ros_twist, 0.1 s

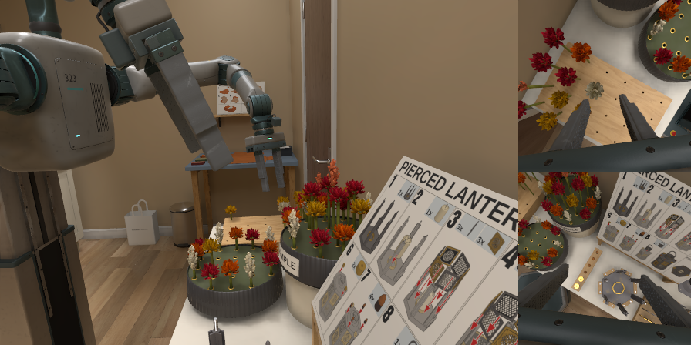R 515 -390 418, 34 16 -93, 43 -90 0, 128. L 578 197 201, 14 -16 -98, -74 -67 1, 53. Base. Camera 613 -779 475, -8 97 -23, 100 7 -5

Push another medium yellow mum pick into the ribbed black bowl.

right_twist: {linear: {x: 0.000, y: 0.004, z: 0.001}, angular: {x: 0.00, y: 0.00, z: 0.00}}
right_gripper: {position: 0.128}
left_twist: {linear: {x: 0.053, y: 0.114, z: -0.007}, angular: {x: 0.00, y: 0.00, z: 0.00}}
left_gripper: {position: 0.053}
cmd_vel: {linear: {x: 0.000, y: 0.000}, angular: {z: 0.00}}
